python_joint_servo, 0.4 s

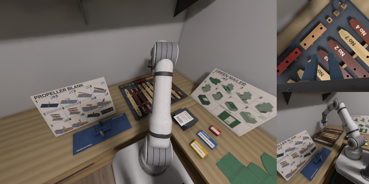R joints 29 37 80 -4 44 10, 661 -339 153, 27 -20 -94, -60 -80 0, 19. Torso joints 427. Base. Camera -2 117 660, 64 -28 -71, -40 -92 0
arm.servo_j([0.498, 0.640, 1.396, -0.063, 0.773, 0.180])
arm.gripper.move(0.019)
torso.move(0.427)
base.move(0.000, 0.000, 0.000)

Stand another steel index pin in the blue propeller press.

arm.servo_j([0.602, 0.934, 0.885, 0.048, 0.977, -0.121])
